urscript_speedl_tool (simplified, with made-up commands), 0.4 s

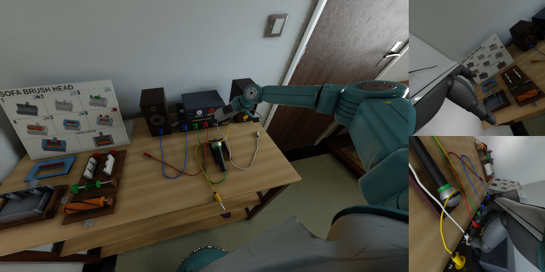R 71 448 504, -11 90 43, -97 0 -26, 5, tips 17 32 107, 18 62 108, 6 43 74. L -478 113 74, 0 100 0, 39 0 -92, 96, tips 15 12 123, 21 -106 124, 4 -106 125. Base. Head -23 47. Camera 531, 0 73 68, 100 0 0

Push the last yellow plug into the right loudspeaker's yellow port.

right: speedl(in_tool([0.014, 0.000, -0.037, 0.00, 0.00, 0.00]), a=5)
right: rq_move(241)
right: set_thumb([0.000, 0.000, 0.000])
right: set_index([0.000, 0.000, 0.000])
right: set_middle([0.000, 0.000, 0.000])
left: speedl(in_tool([0.000, 0.000, 0.000, 0.00, 0.00, 0.00]), a=5)
left: rq_move(0)
left: set_thumb([0.000, 0.000, 0.000])
left: set_index([0.000, 0.000, 0.000])
left: set_middle([0.000, 0.000, 0.000])
set_base([-0.001, 0.000, -0.001])
set_head([0.00, 0.00])
